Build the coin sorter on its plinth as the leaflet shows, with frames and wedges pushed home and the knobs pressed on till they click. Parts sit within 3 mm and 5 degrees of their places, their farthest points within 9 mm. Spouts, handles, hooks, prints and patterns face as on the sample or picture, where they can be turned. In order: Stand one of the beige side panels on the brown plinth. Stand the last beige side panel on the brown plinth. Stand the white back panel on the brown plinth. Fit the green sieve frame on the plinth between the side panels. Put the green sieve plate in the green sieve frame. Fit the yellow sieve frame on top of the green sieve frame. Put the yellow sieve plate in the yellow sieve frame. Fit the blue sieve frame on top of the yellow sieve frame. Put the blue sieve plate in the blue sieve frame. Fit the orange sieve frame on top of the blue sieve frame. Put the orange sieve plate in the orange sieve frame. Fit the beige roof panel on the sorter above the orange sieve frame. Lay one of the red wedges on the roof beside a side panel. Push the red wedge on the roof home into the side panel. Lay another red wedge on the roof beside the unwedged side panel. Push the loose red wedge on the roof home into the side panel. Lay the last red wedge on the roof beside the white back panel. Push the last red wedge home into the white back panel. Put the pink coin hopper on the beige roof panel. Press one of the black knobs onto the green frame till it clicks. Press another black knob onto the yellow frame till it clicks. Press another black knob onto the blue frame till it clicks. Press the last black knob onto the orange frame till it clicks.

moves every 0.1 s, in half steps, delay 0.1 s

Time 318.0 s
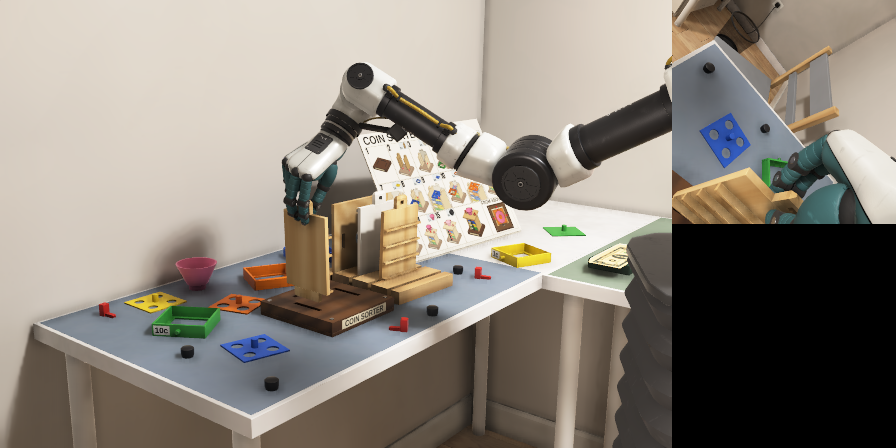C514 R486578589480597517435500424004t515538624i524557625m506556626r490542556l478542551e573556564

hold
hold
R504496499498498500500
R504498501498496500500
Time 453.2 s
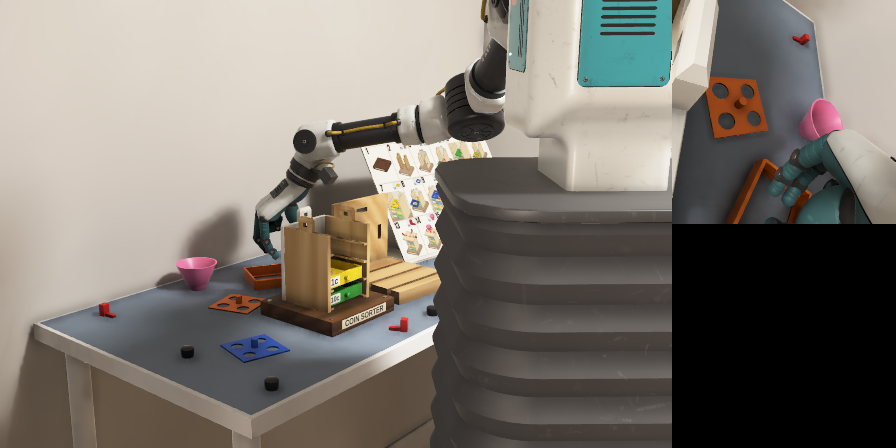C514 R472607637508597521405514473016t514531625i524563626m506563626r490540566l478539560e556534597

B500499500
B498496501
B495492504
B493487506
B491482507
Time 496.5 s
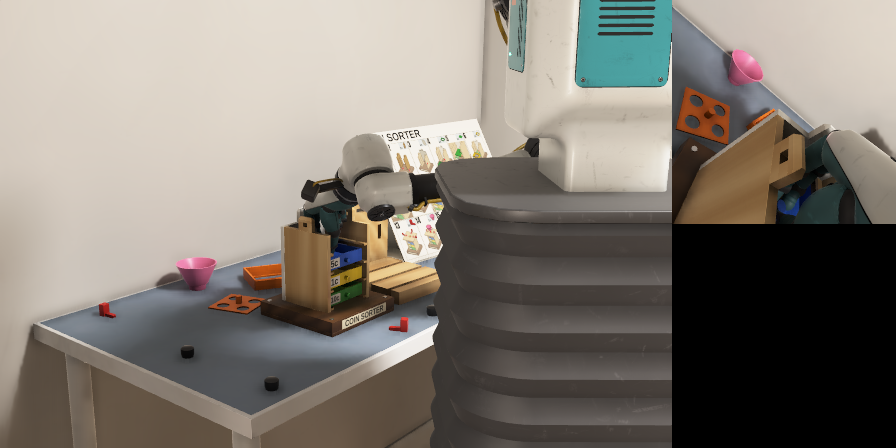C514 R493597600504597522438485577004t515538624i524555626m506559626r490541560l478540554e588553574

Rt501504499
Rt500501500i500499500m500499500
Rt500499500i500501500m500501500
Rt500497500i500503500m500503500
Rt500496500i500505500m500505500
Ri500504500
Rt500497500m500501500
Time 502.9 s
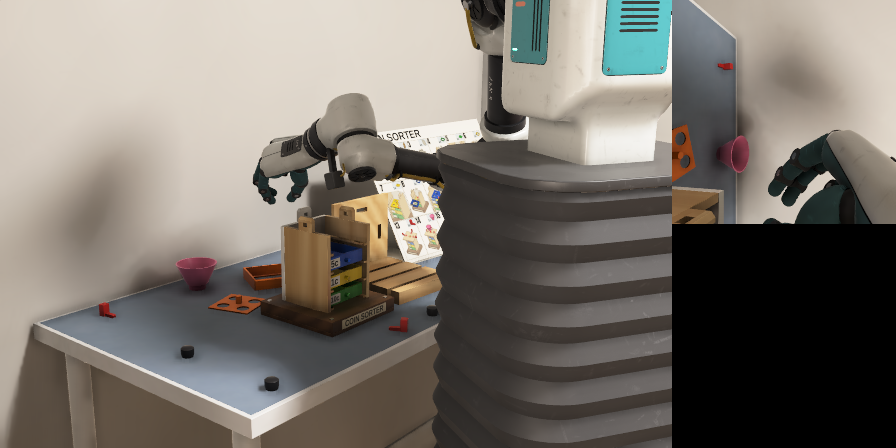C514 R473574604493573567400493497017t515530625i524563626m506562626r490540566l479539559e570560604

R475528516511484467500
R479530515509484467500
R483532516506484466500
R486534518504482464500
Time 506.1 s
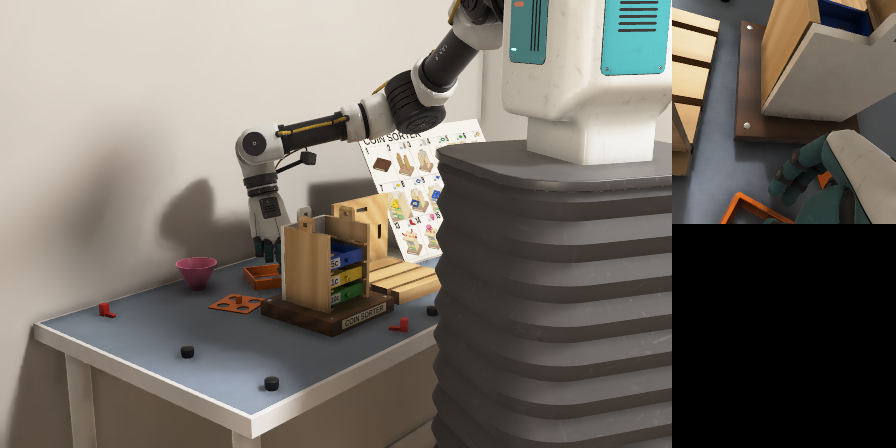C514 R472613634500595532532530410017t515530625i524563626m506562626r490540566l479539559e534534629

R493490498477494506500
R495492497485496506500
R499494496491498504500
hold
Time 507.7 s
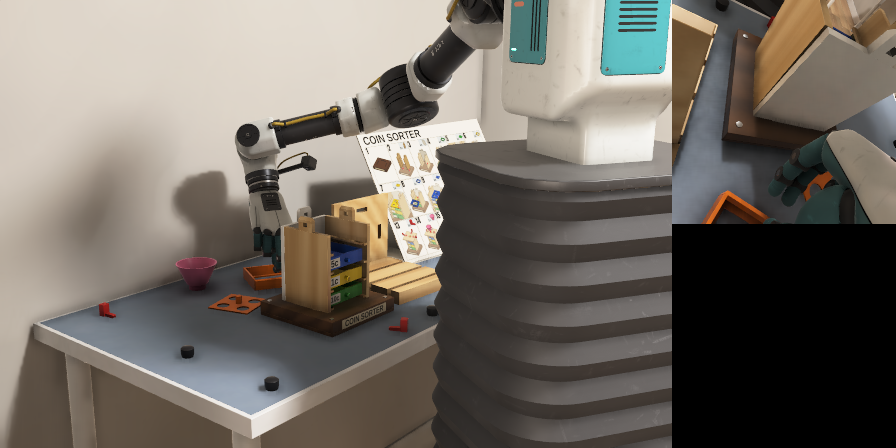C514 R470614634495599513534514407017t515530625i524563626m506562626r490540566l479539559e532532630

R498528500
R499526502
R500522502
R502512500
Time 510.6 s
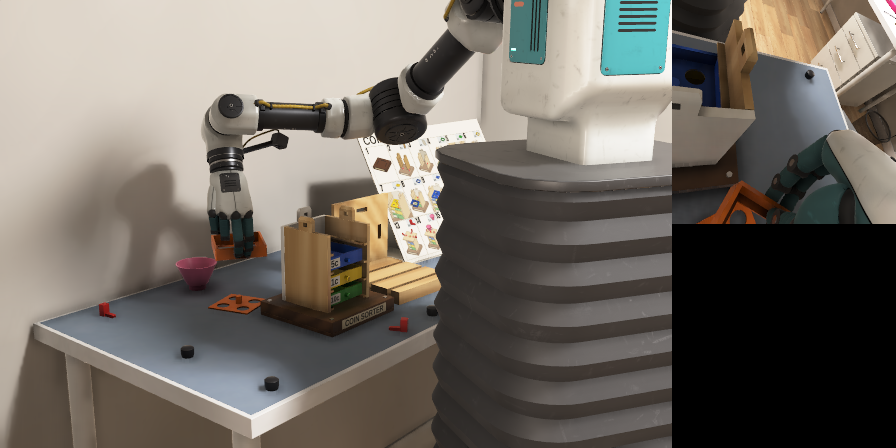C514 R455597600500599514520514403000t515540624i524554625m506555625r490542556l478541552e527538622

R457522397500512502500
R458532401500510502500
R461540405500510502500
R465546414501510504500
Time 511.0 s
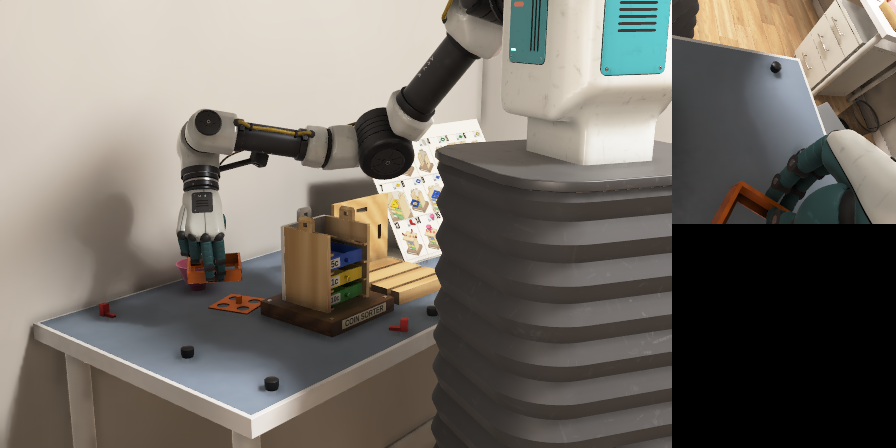C514 R446603580500599514512514402000t515540624i524554625m506555625r490543556l478542551e519550602

R472550425501508504500
R481548447501506504500
R491540469
R498526490500502502500
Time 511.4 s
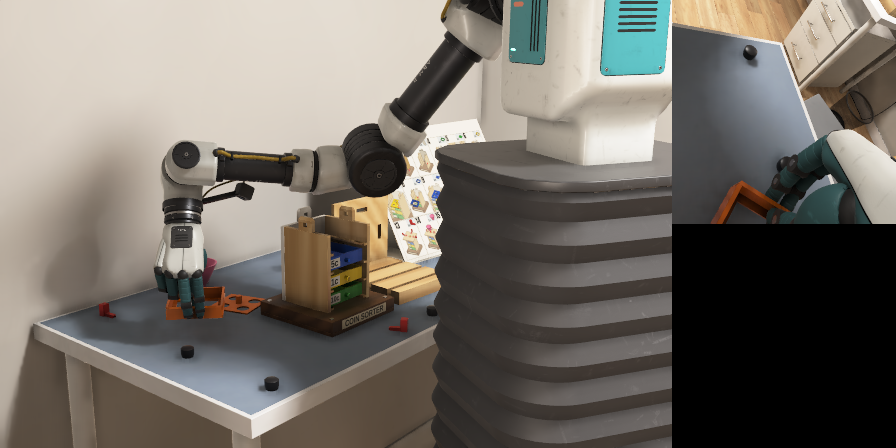C514 R440613567500599515506515401000t515540624i524554625m506555625r490543556l478542551e514554585

hold
R502500500
hold
hold
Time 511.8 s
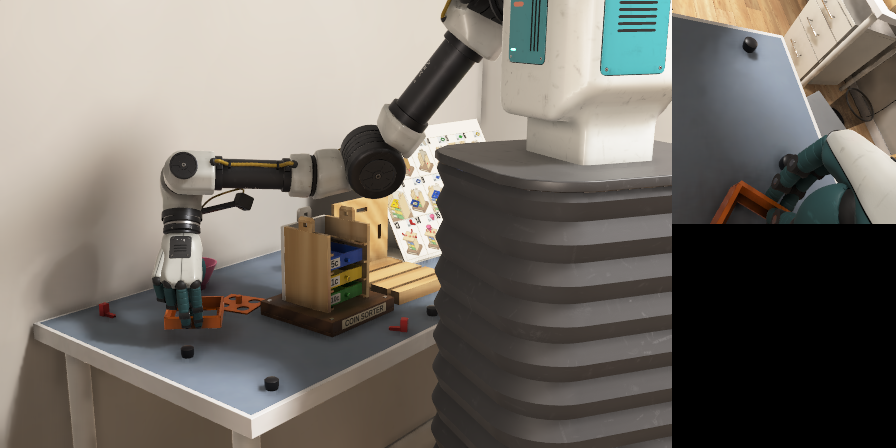C514 R440616566499599515506515401000t515540624i524554625m506555625r490543556l478542551e514554582

R504504499498500500500
R504512499496502499500
R504518501494502499500
R502516501494502499500
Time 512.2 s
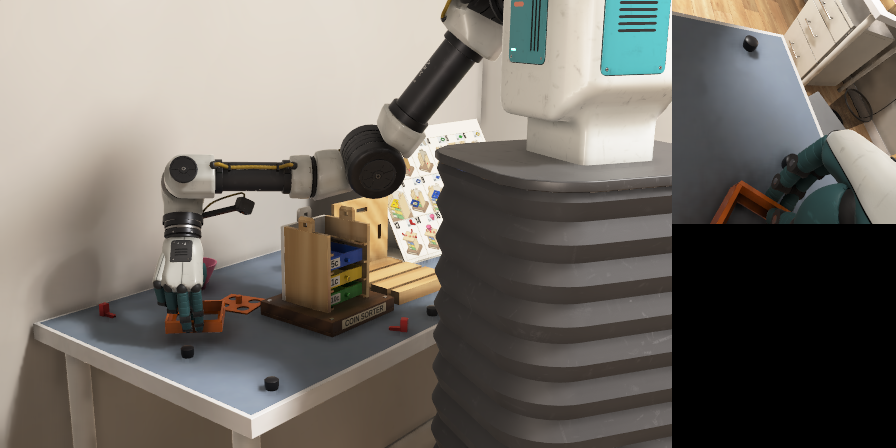C514 R440618566500599513505513401000t515540624i524554625m506555625r490543556l478542551e514554582

R502514501
R501508498
hold
hold
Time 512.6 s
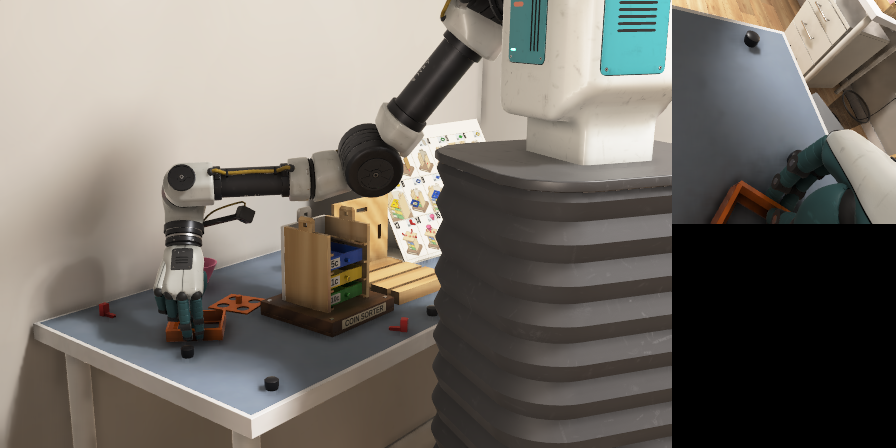C514 R440621566500599510504510401000t515540624i524554625m506555625r490543556l478542551e513554582

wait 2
Rt501507497i499496498m500496498
Rt500503499i500499499m500499499
Rt500499500i500501500m500501500
Rt500497500i500504500m500504500
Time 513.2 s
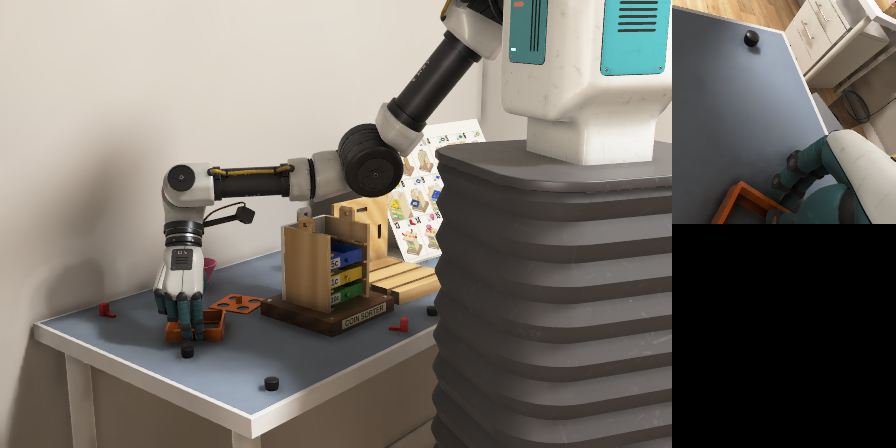C514 R440621566500599510504510401001t515539624i524554625m507555625r490543556l478542551e513554582

Rt500495500i500505500m500505500
Rt500492500i500507500m500507500r500498504l500498503
Rt500494500l500499503
Rm500503500r500498507l501498506
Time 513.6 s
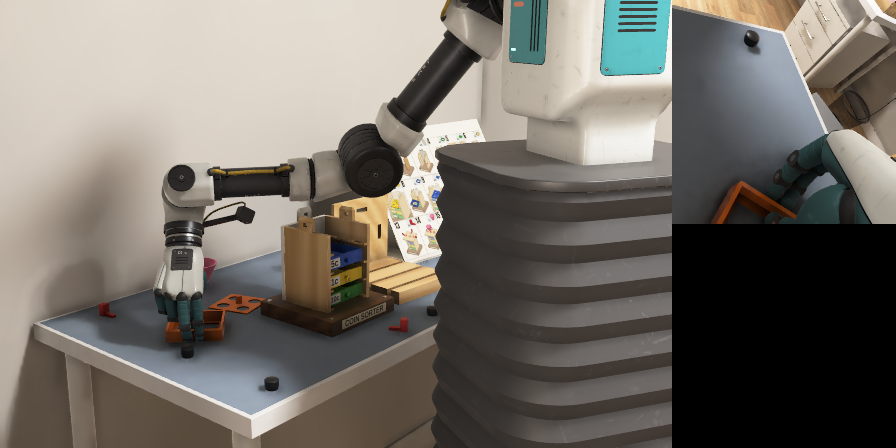C514 R440621566500599510504510401011t515534624i524560625m507560625r490543556l478542551e513554582

R501494498r500500504l501499502
R501482496r500500503l501498504
R503466495r500500502
R503454495r500500502l500500504
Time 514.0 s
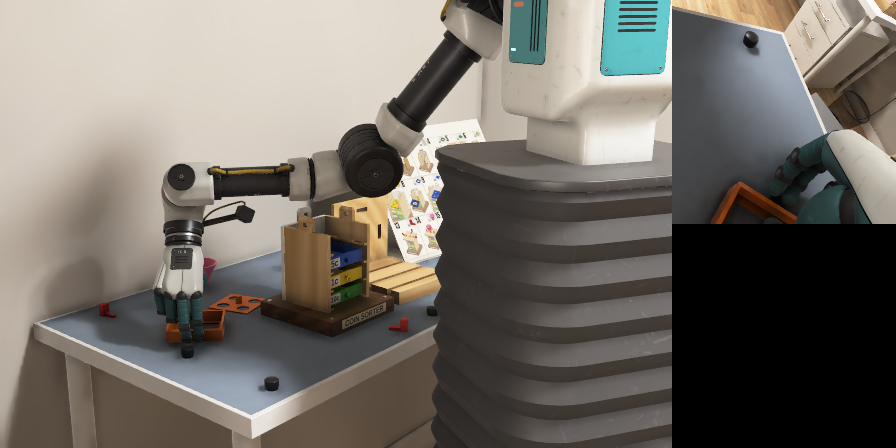C514 R440620566500599510504510401017t515531624i524563625m507563625r490541562l479540556e513554582

R503450497498500500500r500500502l500500502
R505462513495500503500r500500502
R508480533490500509500
R510492557481498515500r500499501
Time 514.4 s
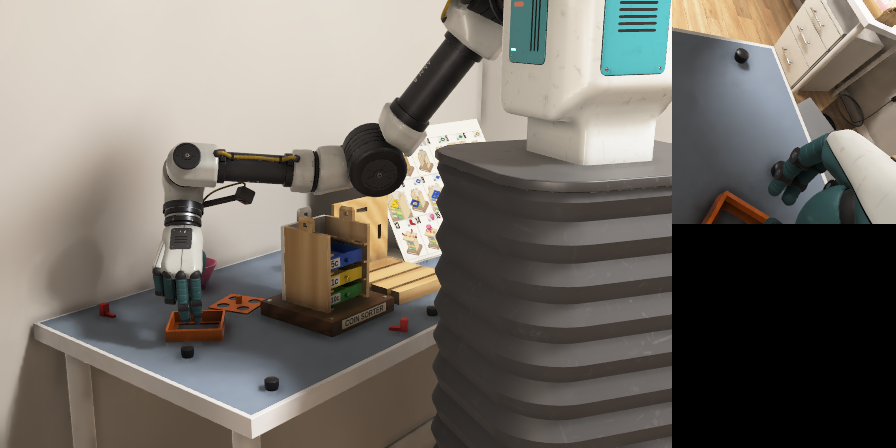C514 R440612566499600509504509400017t515531624i524563625m507563625r490541565l478539559e515554586

R512496575476498518500
R514496585474500519500
R513496579476500518500
R511496561481500515500
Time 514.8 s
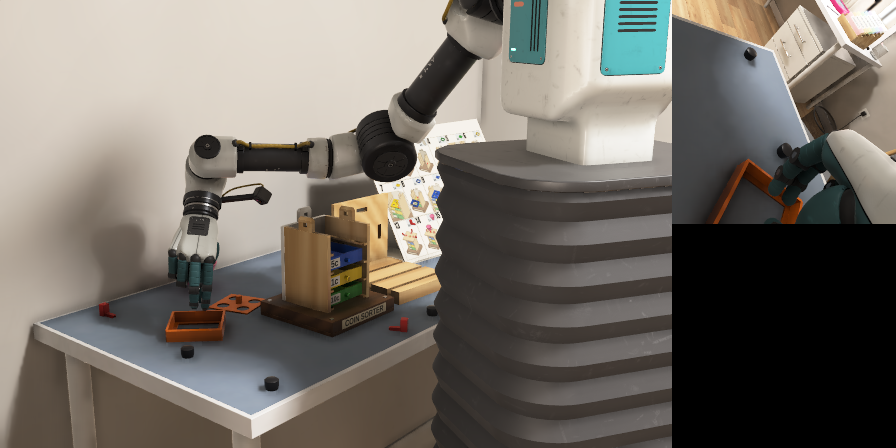C514 R442612579488599494505495400017t515531624i524563625m507563625r490540566l478539559e521550604

R507496537486500510500
R504496516
R501496504
hold
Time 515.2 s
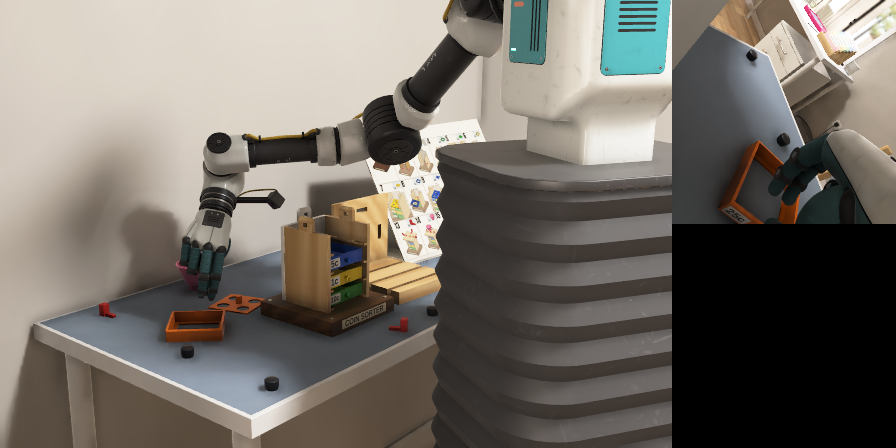C514 R443611589480597484506484401017t515531624i524563625m507563625r490540566l478539559e523546612

hold
hold
R501512498500498502500
R501524498
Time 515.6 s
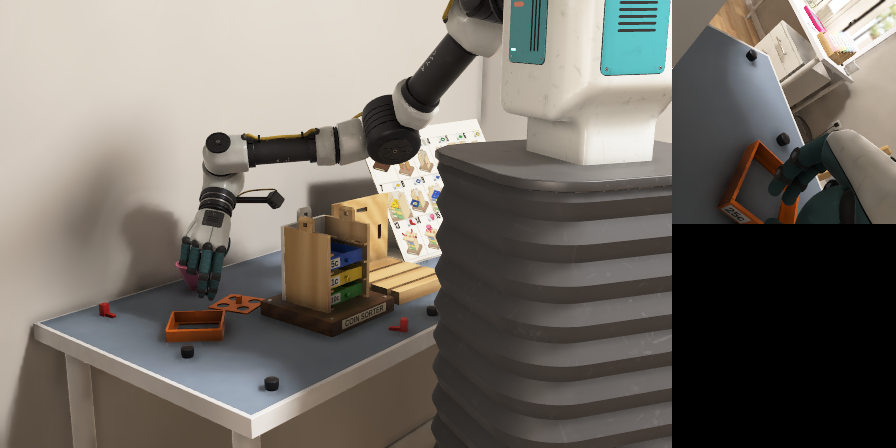C514 R443611589480597484506484401017t515531624i524563625m507563625r490540566l478539559e523546612

R501532496
R501532498
R501528498
R501522498
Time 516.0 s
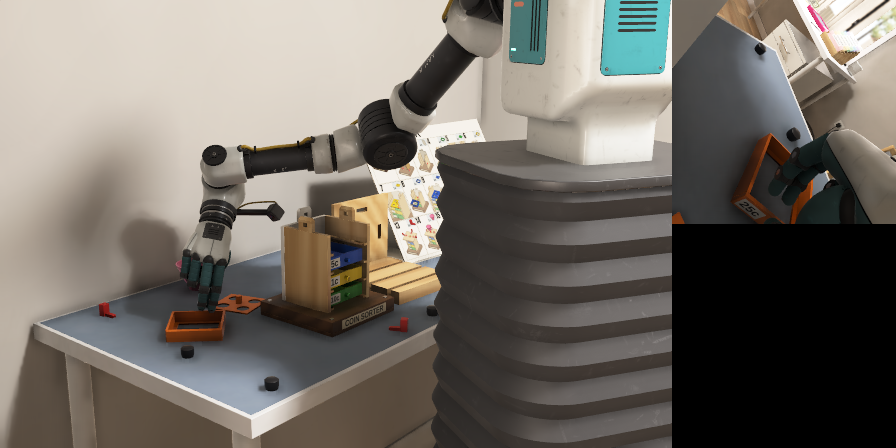C514 R442618588480597483507484401017t515531624i524563625m507563625r490540566l478539559e521547608

R501512498
hold
hold
Rt500504500i500496500m500495500
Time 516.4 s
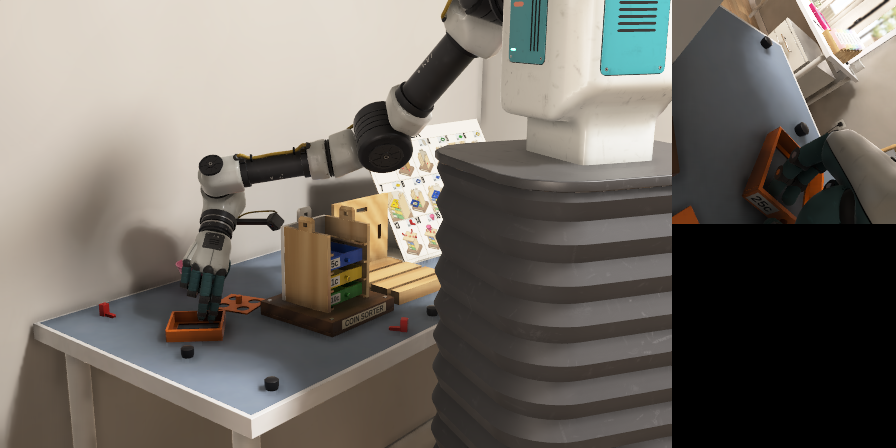C514 R442621588480597484507485401017t515531624i524563625m507563625r490540566l478539559e519548606

hold
Ri500495500
Rt500504500i500495500m500495500
Ri500495500m500495500
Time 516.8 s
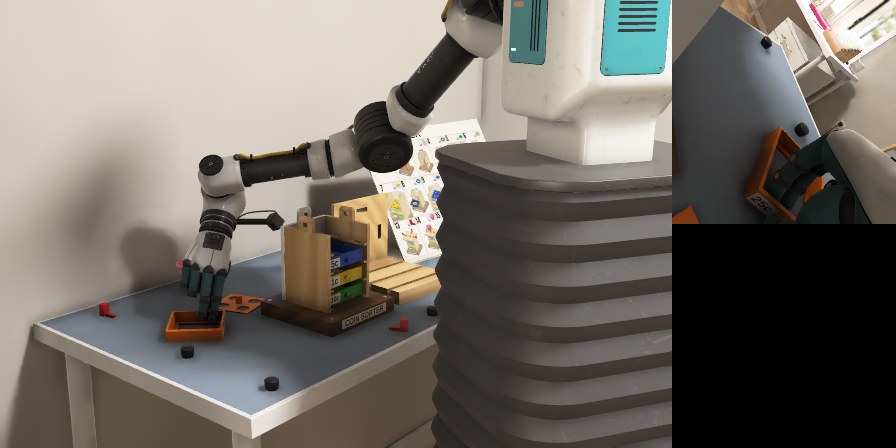C514 R442621588480597484507485401009t515534624i524558625m507558625r490540566l478539559e519548606

Rt500503500i500495500m500495500
Rt500504500i500495500m500495500
Rt500502500i500496500m499500500
Rt500504499i499499499m499498499
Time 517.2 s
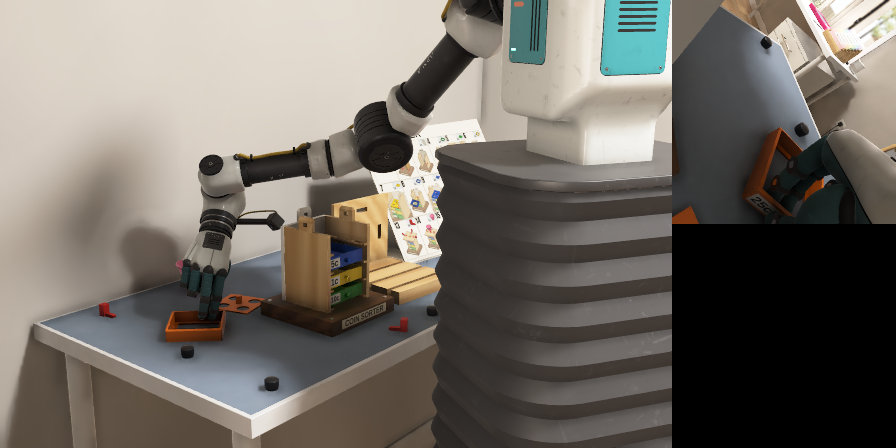C514 R442621588480597484507485401002t515537625i524553626m507553626r490540566l478539559e519548606

R502498500t501508497i498498498m499497498r500500498l500501498
Rt501511496i498496498m500494497r500500497l501500497
Rl501501497
Ri499494498m500494497r500500497l501501497
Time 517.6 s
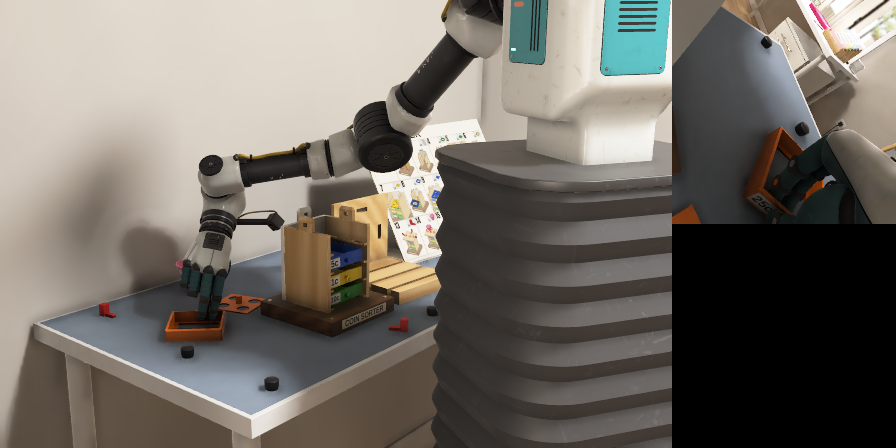C514 R442621589480597484507485401000t515539624i523553625m506554625r490540564l479539557e519548606

Rr500500497
Rl500500498
Rt501510497r500500497l500500498
R501488498
R501474498i499495498r500501497l500501498
R504458499
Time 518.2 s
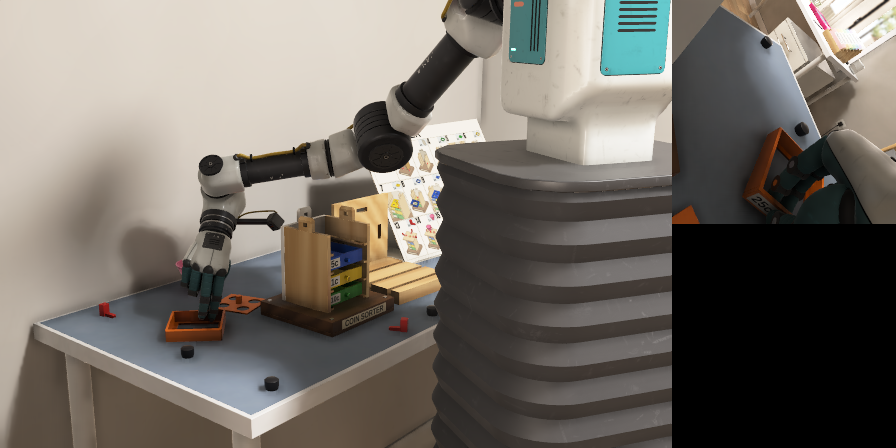C514 R442621588480597484507485401000t515538624i524553625m507553625r490540559l479540553e519548606

R506442501
R518432498r499501498l500501498
R534426494
R547424491
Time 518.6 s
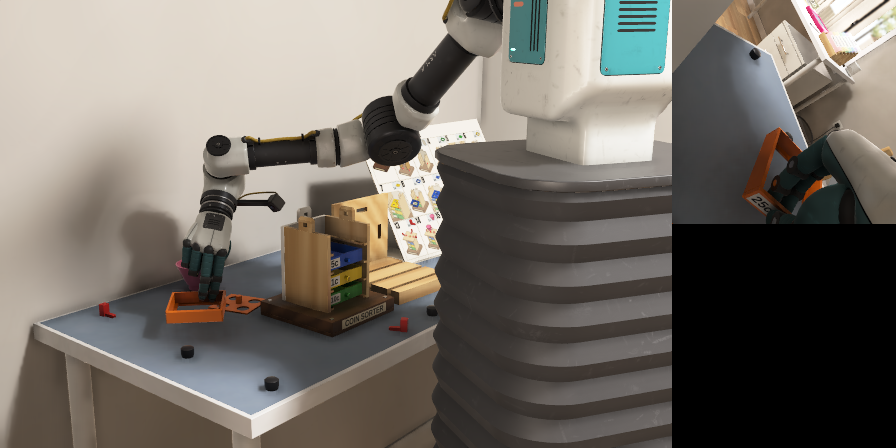C514 R444609588480597484507485401000t515538624i524553625m507553625r490541557l478541551e527544617

R549426490r500502499
R543436490
R531452491
R519472493
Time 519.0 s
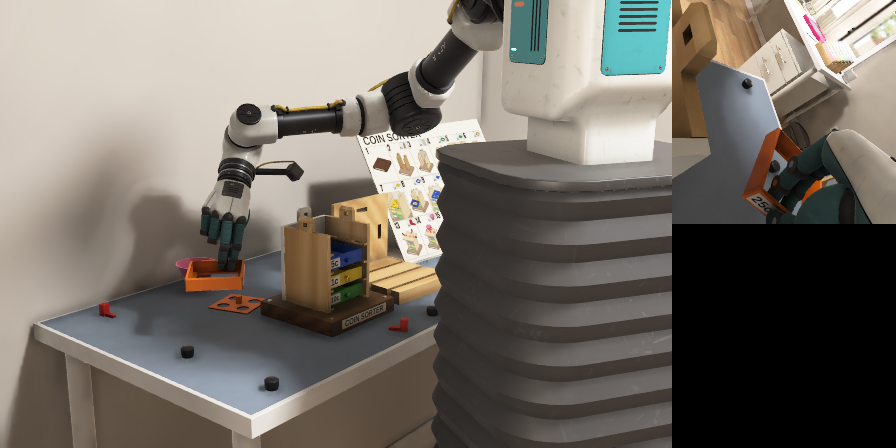C514 R453597587480597484507485401000t515538624i524553625m507553625r490543556l478542551e534534629

R507486496
hold
hold
hold
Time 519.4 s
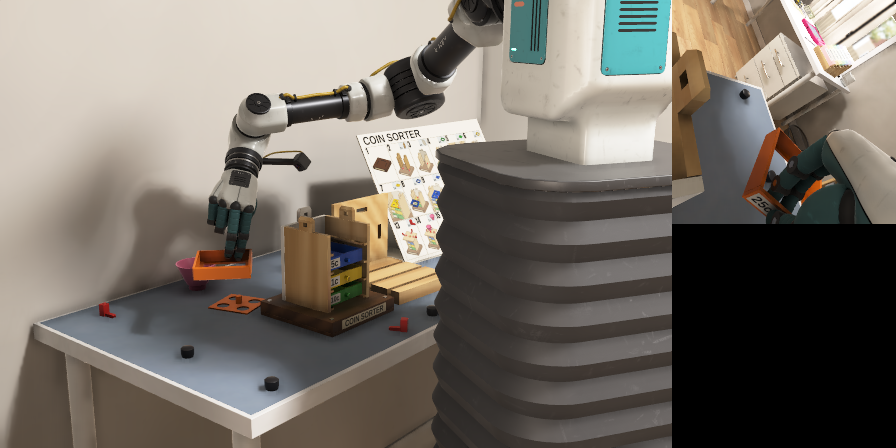C514 R455593586480597484507485401000t515538624i524553625m507553625r490543555l478542550e535529633

hold
hold
B501504498
B503515491
B506530482
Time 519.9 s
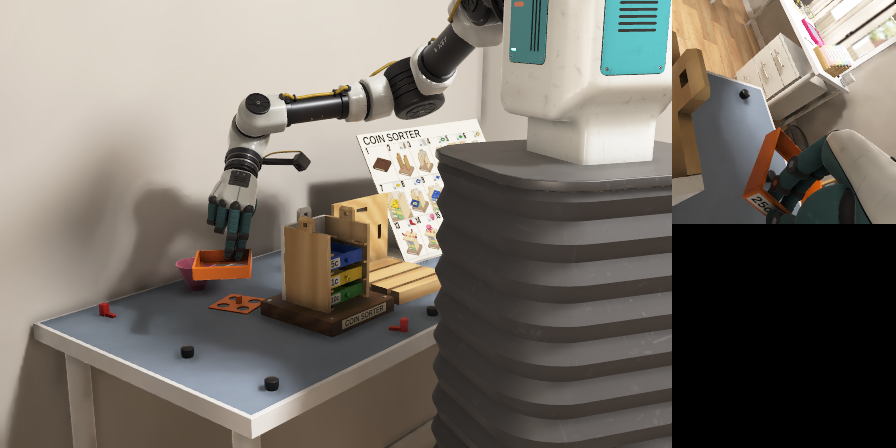C514 R455593586480597483507484401000t515538624i524553625m507553625r490543555l478542550e535529633

B509542474
B511551469
B511555467
B511554468
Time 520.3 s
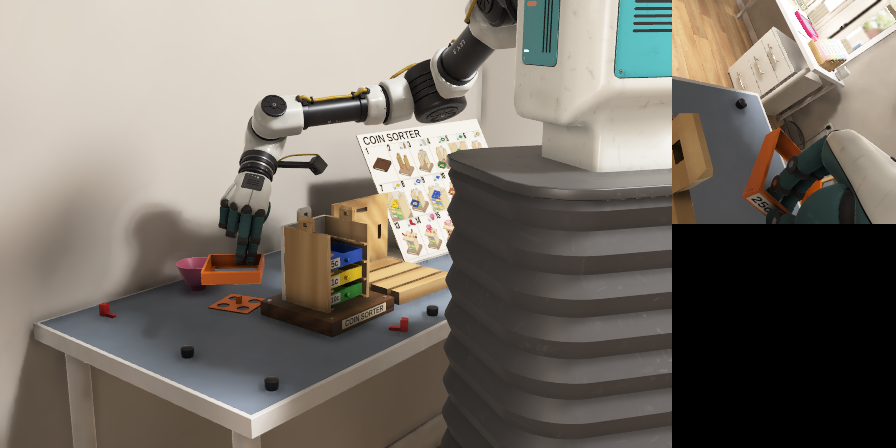C514 R462593577479597485499485401000t515538624i524553625m507553625r490543555l478542550e545529619

B510545472
B507533479
B504519488
hold
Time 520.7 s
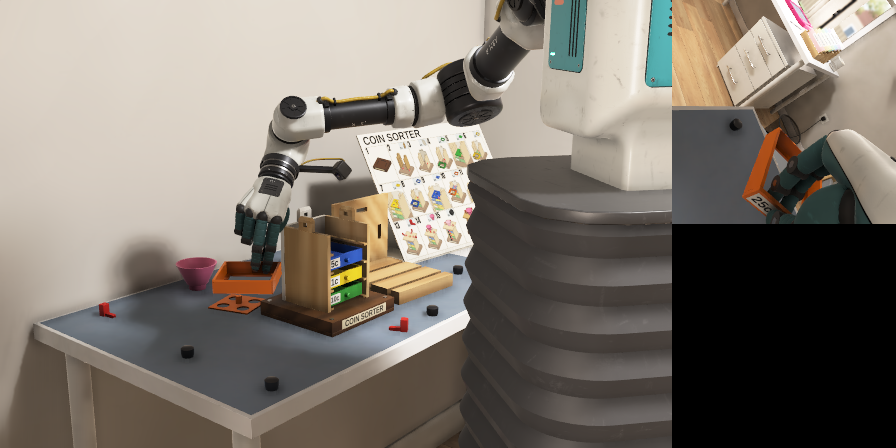C514 R469593565477597487491485402000t515538624i524553625m507553625r490543556l478542550e555529600

hold
hold
hold
hold
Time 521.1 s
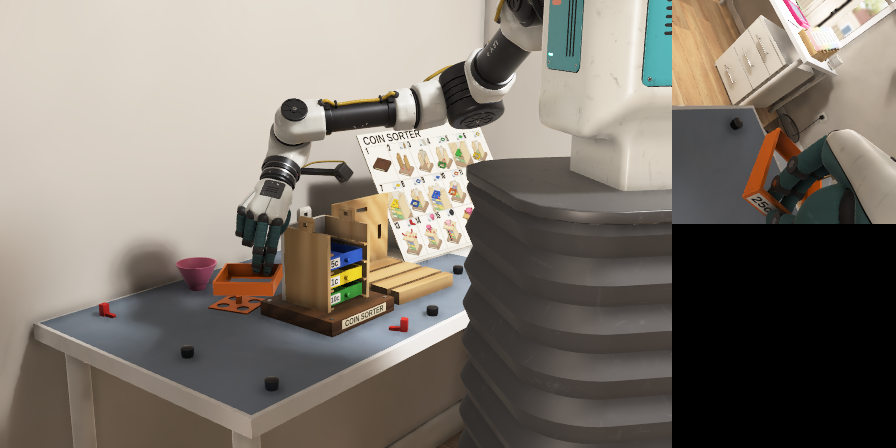C514 R469594567478597487490484402000t515538624i524553625m507553625r490543556l478542550e556529599

hold
Ri499496498
hold
hold
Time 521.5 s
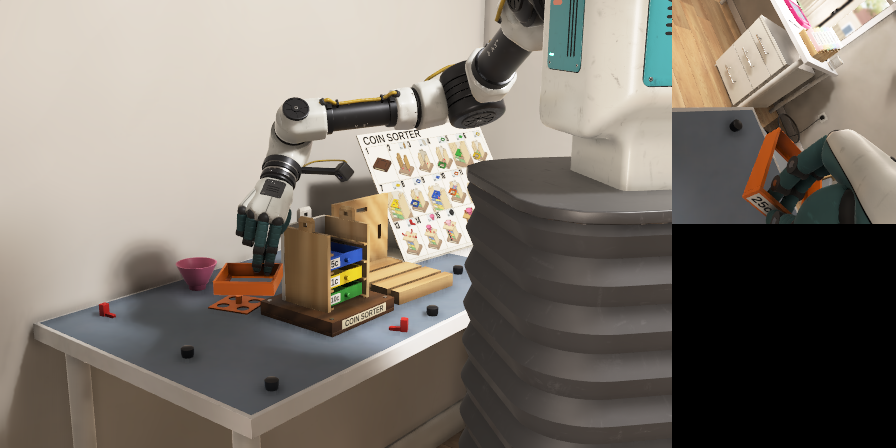C514 R469593565477597487490485402000t515538624i524553625m507553625r490543556l478542550e556529599

R513502495503504495500
R530508487506506490500
R553516479511512485500
R568522475514516480500
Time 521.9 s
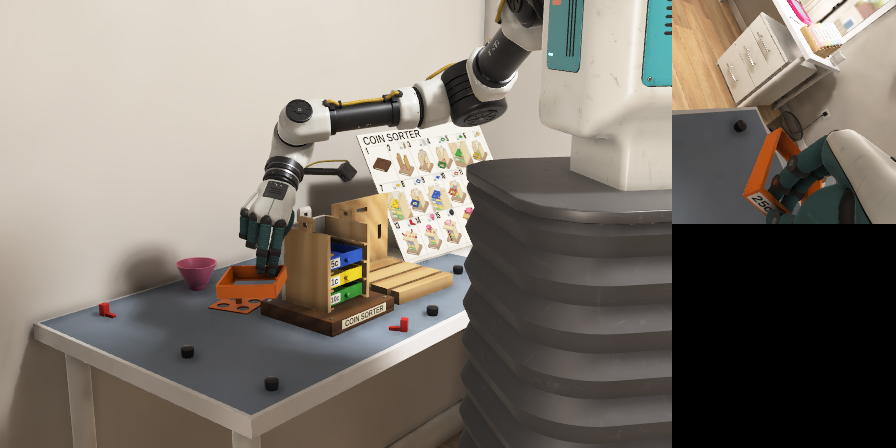C514 R472594565480597489488487402000t515538624i524553625m507553625r490543556l478542550e557528600

R580524473517520477500
R582526472517524475500
R578526473519526477500
R572522474518528479500
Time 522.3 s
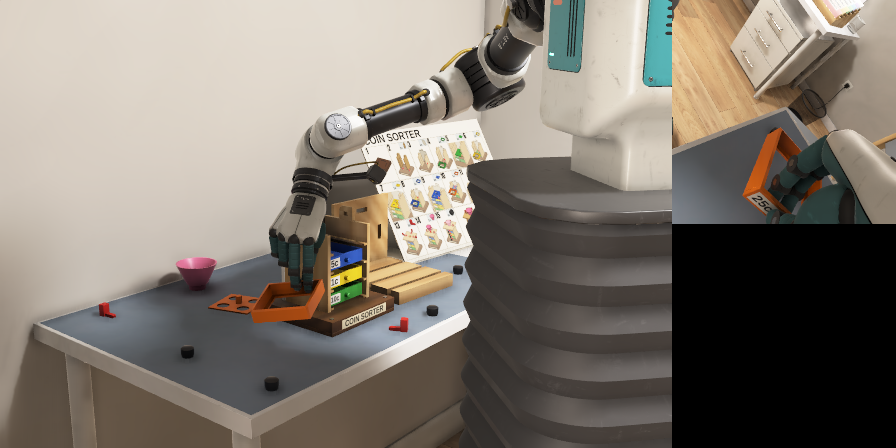C514 R488600561495600502473501404000t515538624i524553625m507553625r490543556l478542550e564521604

R568518475519530483500
R565514478517532486500
R559510480518534488500
R551508482516536490500
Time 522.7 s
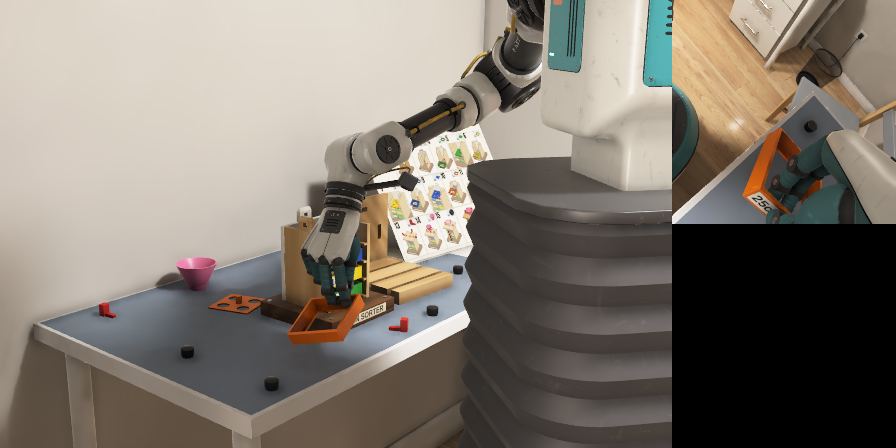C514 R503605557509599514455517412000t515539624i524553625m507553625r490543556l478542550e573522603

R545504483517538494500
R542502486516538496500
R538498489514536499500
R533496492515536501500
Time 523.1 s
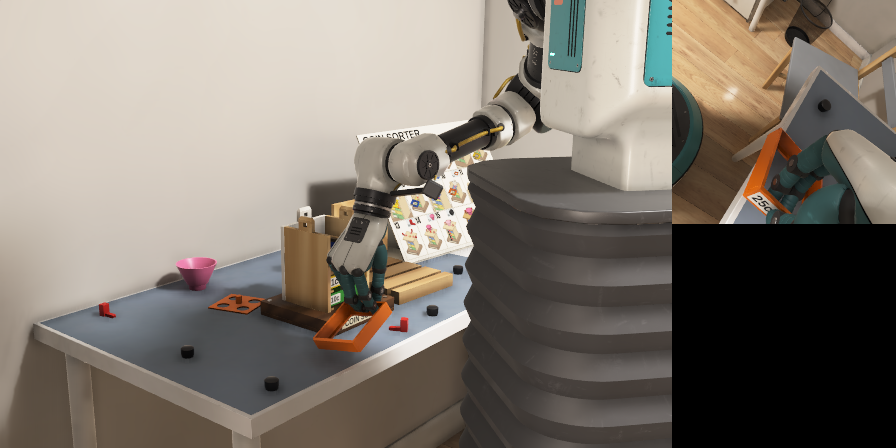C514 R513606554519596521436529429000t515539624i524553625m507553625r490543556l478542550e586531597

R529494493515538503500
R525492492513538503500
R521492495512536505500
R520490497510536506500
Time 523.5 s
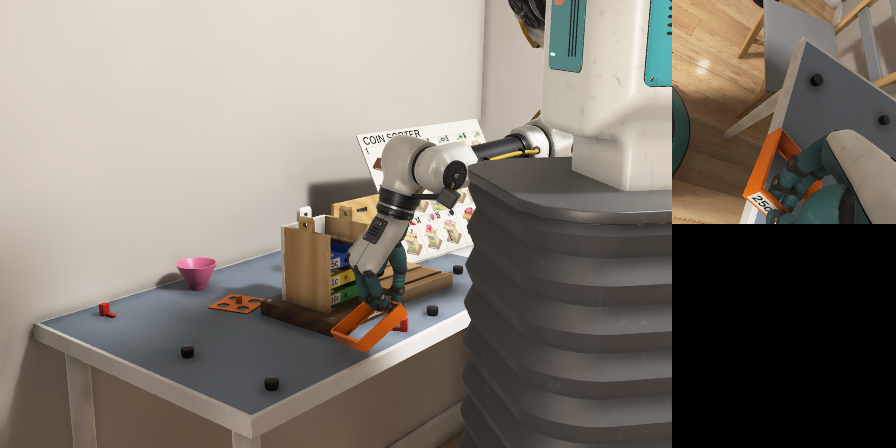C514 R520605553524594524419533451000t515539624i524553625m507553625r490543556l478542550e600540585

R516488500510536508500
R513484503511538510500
R511484504509538510500i499496499m499494497
R512484505509536512500
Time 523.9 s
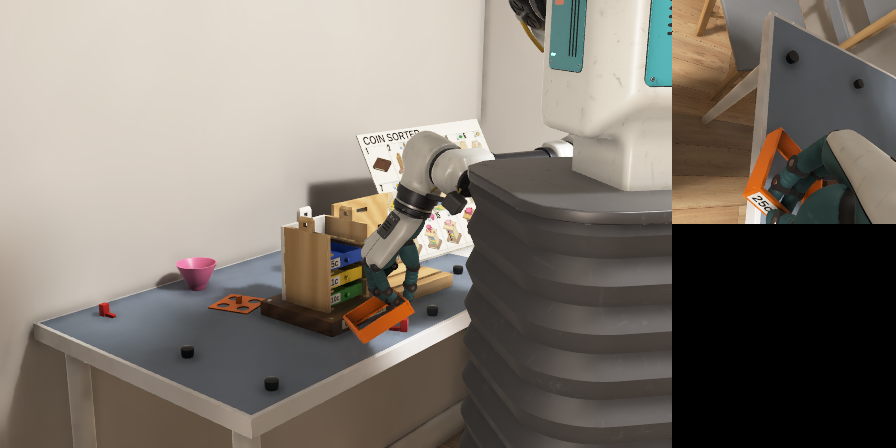C514 R524603554525594524408531477000t515539624i524553625m507553625r490543556l478542550e610546571

R510482508509536512500
R508480508510536514500
R505478511508536517500
R505478511508534517500
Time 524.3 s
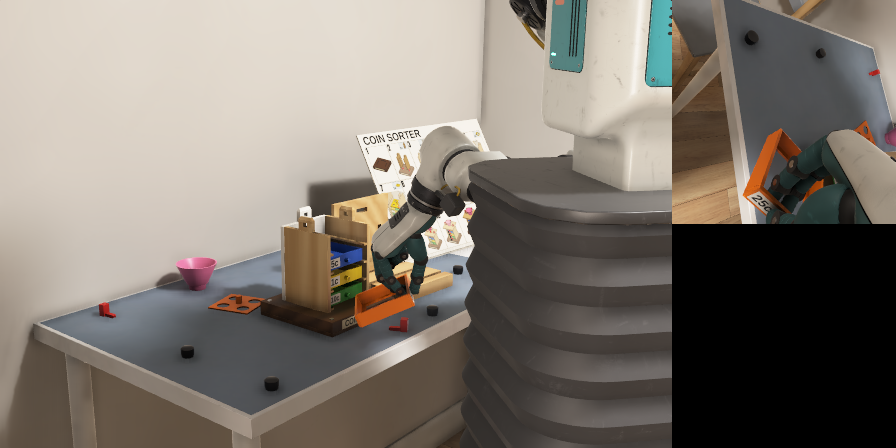C514 R526600555523595523403522503000t515539624i524553625m506553625r490543556l478542550e617548560

R503478514508534517500
R503478514508534517500
R502476516509534519500
R502474518509532519500
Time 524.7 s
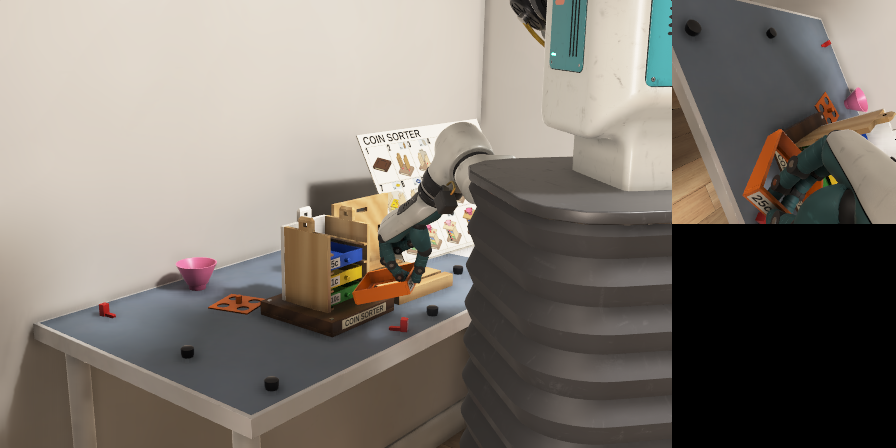C514 R527596559517596523405510528000t515539624i524553625m506553625r490543556l478542550e621548551

R501474520507532521500
R499474523507532521500
R497476521509530520500
R495478522509528519500
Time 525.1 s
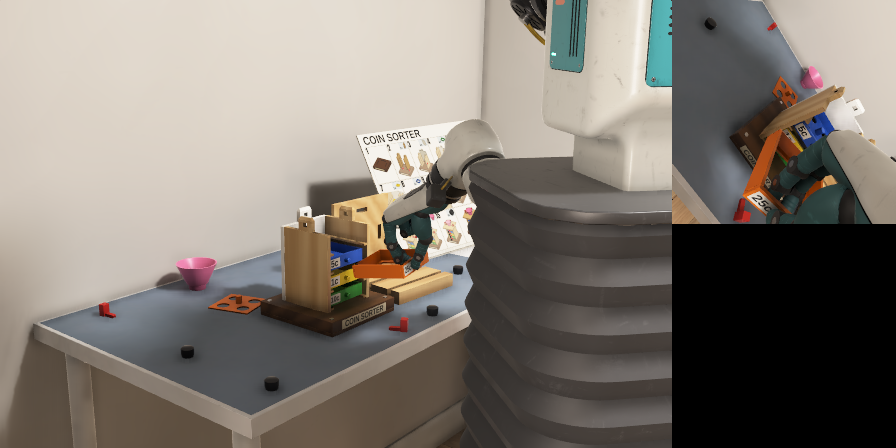C514 R527591563508597524414495550000t515539624i524553625m506553625r490543556l478542550e624546549

R487484524506524515500
R478490528505516511500
R472500527504508507500
R471506523
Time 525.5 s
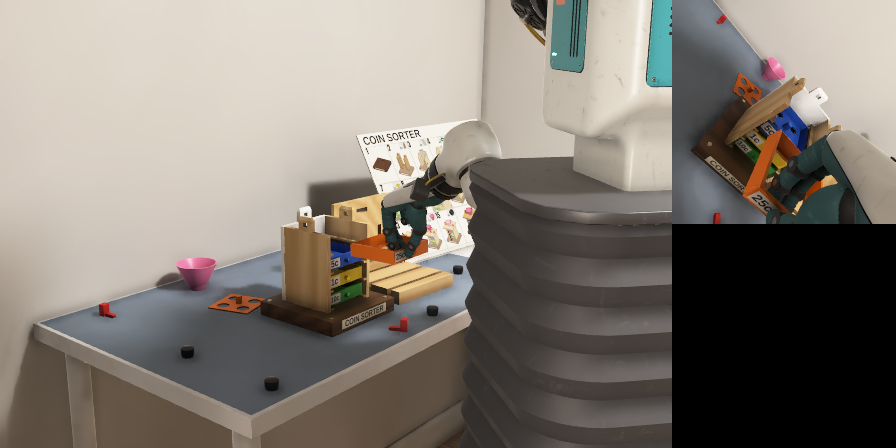C514 R525588569502596528424483563000t515539624i524553625m506553625r490543556l478542550e622547553

R480502513
R492498502
hold
hold
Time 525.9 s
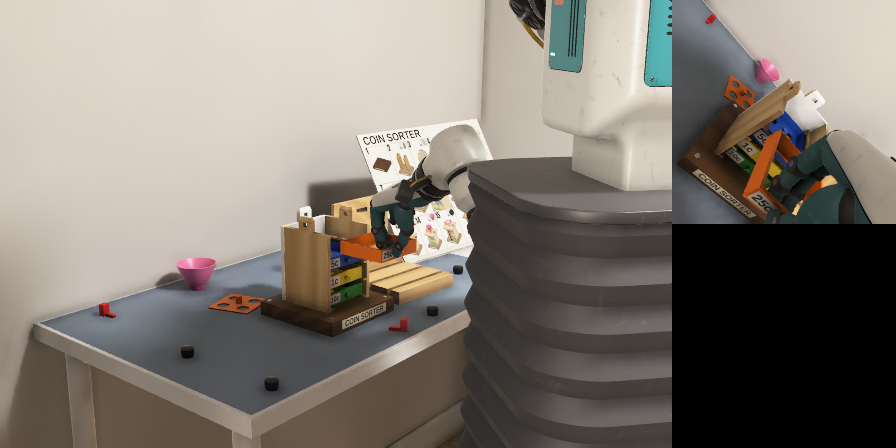C514 R521589573501596528425482564000t515539624i524553625m506553625r490543556l478542550e617546561

hold
hold
hold
R495500497
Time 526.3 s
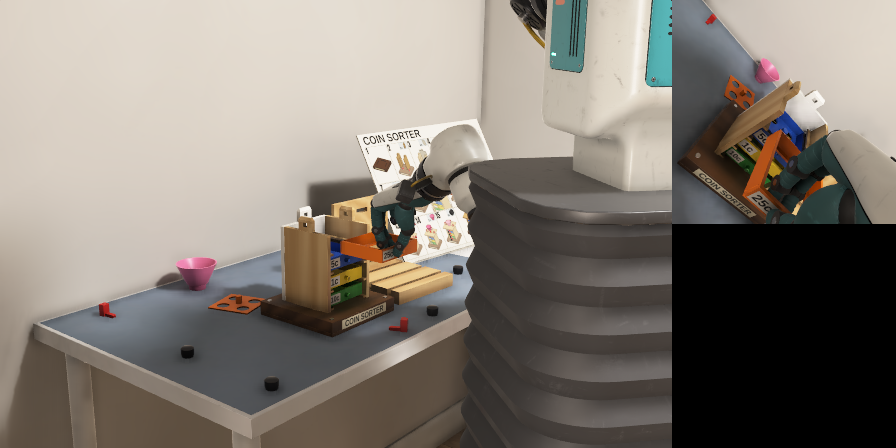C514 R521589573501596529425482564000t515539624i524553625m506553625r490543556l478542550e617546561

hold
hold
hold
R494498499500498500500
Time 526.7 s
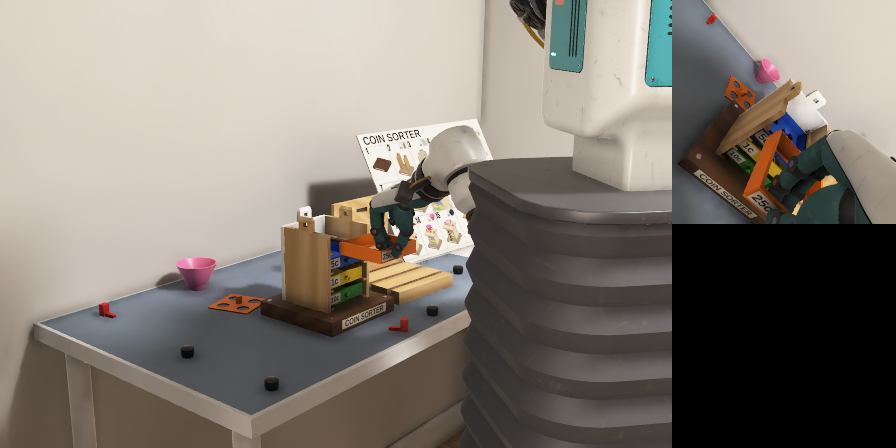C514 R521589573501596529425482564000t515539624i524553625m506553625r490543556l478542550e617547561

R488498503500494502500
R483498508500494502500t500510496
R478498511500496500500
R472498519
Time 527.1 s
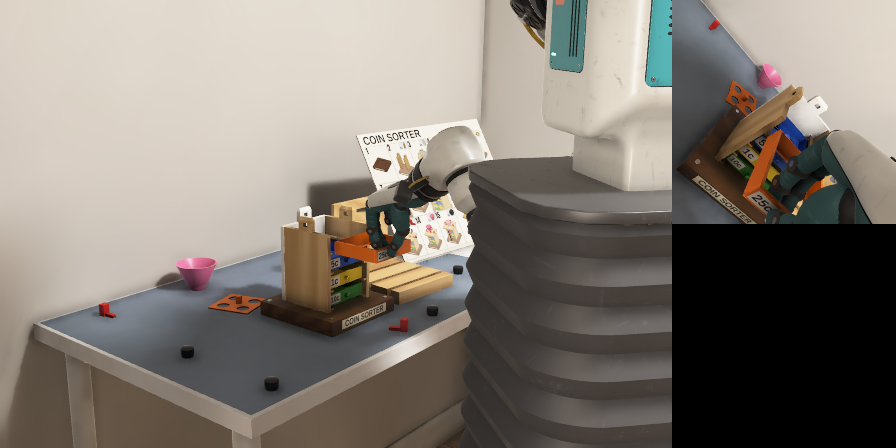C514 R519589574499596529423481561000t515539624i524553625m506553625r490543556l478542550e616545565

R467498524502498500500
R460498530
R453498534
R450498539
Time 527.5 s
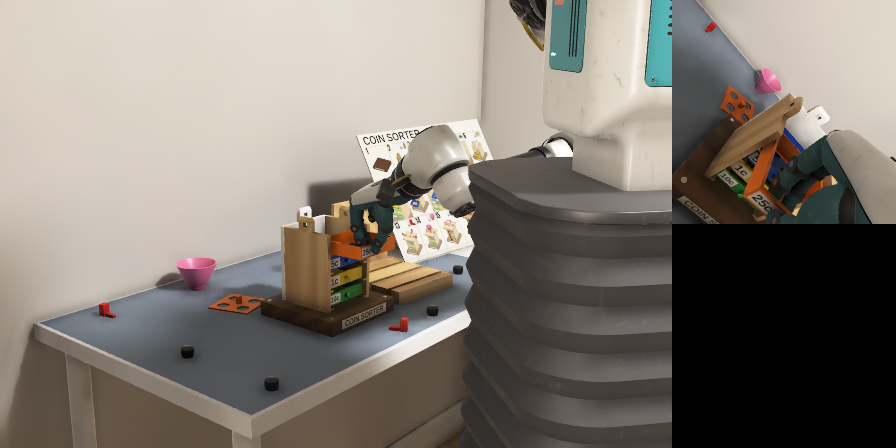C514 R512589580499596529423481560000t515539624i524553625m506553625r490543556l478542550e607541579

R450498539
R457498533
R465498525
R475498516
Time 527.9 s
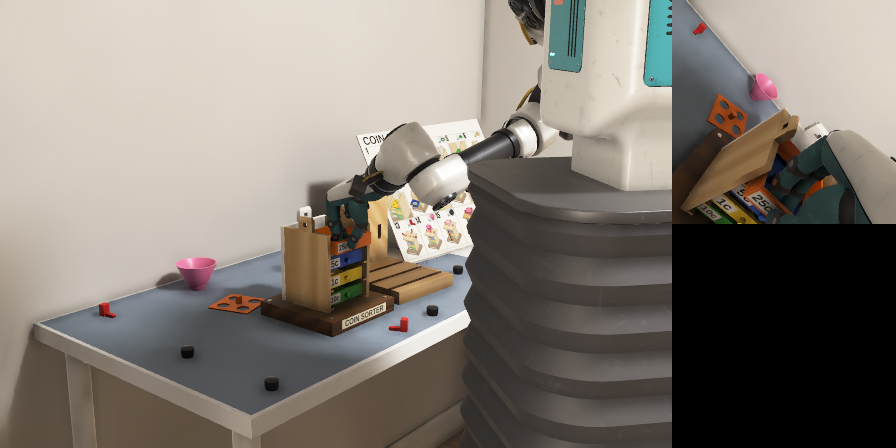C514 R502589588499596529423481561000t515539624i524553625m506553625r490543556l478542550e594532594

R482498510
hold
hold
R497498497
